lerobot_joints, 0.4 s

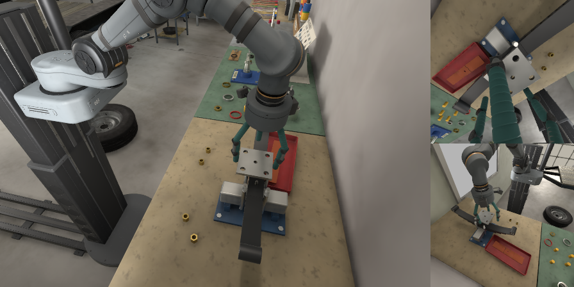R joints 4 6 48 73 -14 71 -33, 659 -63 205, -2 10 -99, 0 -99 -10, 110. Torso joints 888. Base. Camera 633 -539 669, -14 72 -68, 98 21 2
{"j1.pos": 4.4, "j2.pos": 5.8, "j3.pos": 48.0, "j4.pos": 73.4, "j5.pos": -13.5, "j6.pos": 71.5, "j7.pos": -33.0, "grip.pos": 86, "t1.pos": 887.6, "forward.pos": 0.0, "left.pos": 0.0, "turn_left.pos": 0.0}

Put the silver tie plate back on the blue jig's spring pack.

{"j1.pos": 5.6, "j2.pos": 5.8, "j3.pos": 52.9, "j4.pos": 69.0, "j5.pos": -13.4, "j6.pos": 70.1, "j7.pos": -33.7, "grip.pos": 75, "t1.pos": 887.8, "forward.pos": 0.0, "left.pos": 0.0, "turn_left.pos": 0.0}
